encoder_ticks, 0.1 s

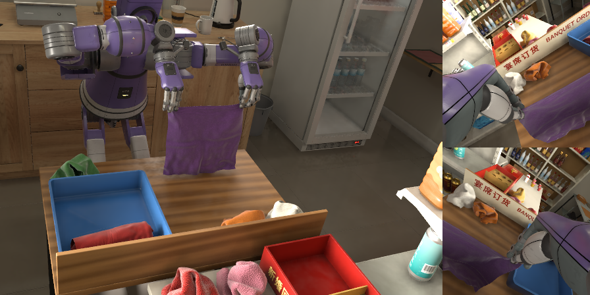R joints 150 19 -85 113 82 -93 96, 448 49 278, 0 5 -100, 100 -1 0, 0, tips 13 46 125, 23 49 125, 2 50 128, -13 47 122. L joints 131 78 -64 123 86 -90 45, 451 289 278, 0 -5 -100, -100 1 0, 0, tips 15 -40 125, 21 -51 126, 4 -47 125, -13 -47 122. Torso joints 340. Base. Camera 1634 -404 927, -75 41 -52, 39 91 16
3757,2259,1081,3336,2985,988,3142,0,13,46,125,23,49,125,2,50,128,-13,47,122,3541,2940,1319,3451,3031,1030,2561,0,15,-40,125,21,-51,126,4,-47,125,-13,-47,122,340,0,0,2048

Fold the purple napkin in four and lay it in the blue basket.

3740,2263,1051,3343,2956,1014,3146,0,17,65,117,20,37,120,4,41,123,-13,48,122,3509,2947,1304,3455,3004,1068,2560,0,17,-61,117,20,-39,121,5,-43,123,-13,-48,122,339,0,0,2048
